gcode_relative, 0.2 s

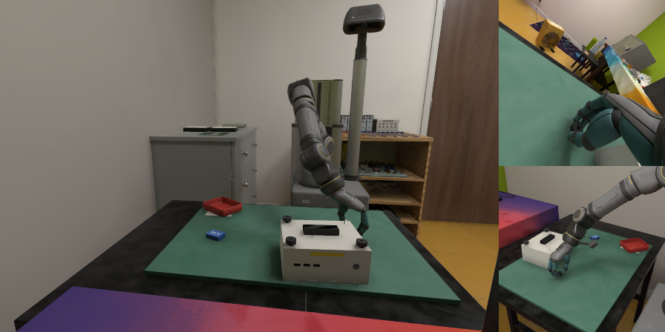R 486 70 694, 0 -1 -100, 38 92 -1, 15, tips 14 26 104, 20 53 105, 5 53 105. Base. Camera 1182 -65 1010, -96 -19 -21, -20 98 0

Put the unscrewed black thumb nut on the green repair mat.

G91 G1 X0.3 Y0.3 Z-1.2 A0.0 B0.0 C0.0 S0.0
